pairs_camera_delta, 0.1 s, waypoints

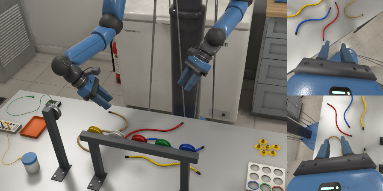R -139 25 1283, 69 59 42, -5 61 -79, 38. L 166 -42 1340, -51 82 25, -48 -51 71, 38. Base. Camera 1734, -6 -79 -61

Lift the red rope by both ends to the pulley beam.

R: position x=+0 y=+0 z=+0 rotation rx=-0.3 ry=-0.2 rz=+0.0 | L: position x=+0 y=+0 z=+0 rotation rx=-0.3 ry=+0.3 rz=-0.3 | base forward=+28 left=+18 turn_left=+0.0
